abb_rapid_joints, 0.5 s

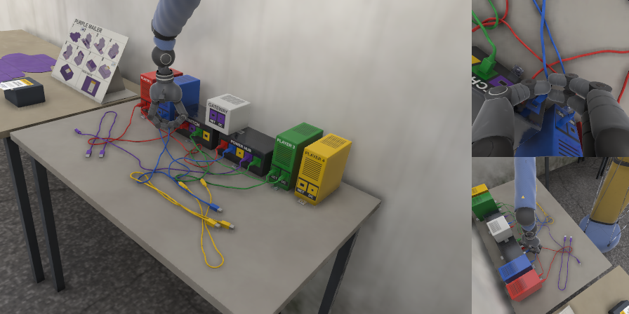R joints 72 57 -102 76 -62 -8 26, 759 -606 47, 2 -8 -100, 11 99 -7, 0, tips 0 -11 159, 15 5 160, -15 6 160. Torso joints 920. Base. Camera -518 -732 673, 86 -9 -50, -4 -99 11
MoveAbsJ [72.1,56.9,-101.9,76.1,-61.7,-8.2,25.8], vmax, fine, tool0;
g_MoveTo 0.0;
Set_thumb [0.0,-10.6,158.5];
Set_index [15.2,5.3,160.1];
Set_middle [-15.2,6.4,159.7];
Set_torso [919.8];
Set_base [0.0,0.0,0.0];

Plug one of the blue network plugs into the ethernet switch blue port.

MoveAbsJ [71.3,58.5,-101.5,78.1,-57.5,-11.4,25.6], vmax, fine, tool0;
g_MoveTo 0.3;
Set_thumb [0.0,3.2,149.3];
Set_index [15.2,-6.5,152.9];
Set_middle [-15.2,-5.3,152.9];
Set_base [-0.1,0.1,0.0];
